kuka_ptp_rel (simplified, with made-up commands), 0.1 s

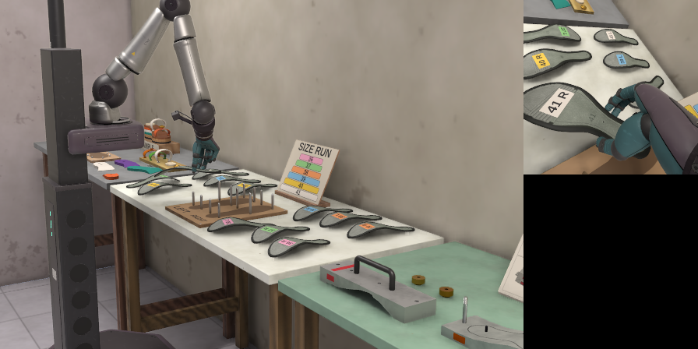R joints 32 39 -9 126 -115 -44 43, 329 -92 123, -21 11 -97, 73 68 -9, 42, tips 15 17 124, 24 76 125, 7 73 125, -10 43 56, -22 42 51. Torso joints 781. Base. Camera -700 -2239 601, 50 84 -21, 86 -51 0

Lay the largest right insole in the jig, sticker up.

PTP_REL {A1 1.31, A2 -0.21, A3 -0.12, A4 0.66, A5 2.83, A6 0.26, A7 -0.13}
GRIP(27.2)
